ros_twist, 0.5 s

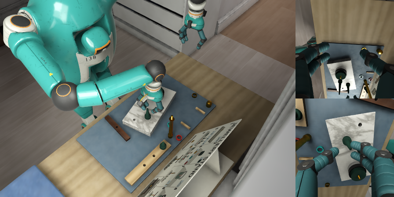R 461 -14 128, -13 -1 -99, -98 -16 13, 22, tips 0 -20 146, 12 19 147, -12 19 147. L 398 336 222, 0 0 -100, 100 1 0, 59, tips 0 39 145, 12 -38 146, -12 -38 147. Base. Camera 915 -479 980, -45 45 -77, 73 69 -2

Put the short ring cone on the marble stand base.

right_twist: {linear: {x: 0.207, y: -0.089, z: -0.025}, angular: {x: -0.01, y: -0.08, z: -0.25}}
right_gripper: {position: 0.023}
right_thumb: {thumb_x: 0.000, thumb_y: 0.000, thumb_z: 0.000}
right_index: {index_x: 0.000, index_y: 0.000, index_z: 0.000}
right_middle: {middle_x: 0.000, middle_y: 0.000, middle_z: 0.000}
left_twist: {linear: {x: 0.000, y: 0.000, z: 0.000}, angular: {x: 0.00, y: 0.00, z: 0.00}}
left_gripper: {position: 0.060}
left_thumb: {thumb_x: 0.000, thumb_y: 0.000, thumb_z: 0.000}
left_index: {index_x: 0.000, index_y: 0.000, index_z: 0.000}
left_middle: {middle_x: 0.000, middle_y: 0.000, middle_z: 0.000}
cmd_vel: {linear: {x: 0.000, y: 0.000}, angular: {z: 0.000}}
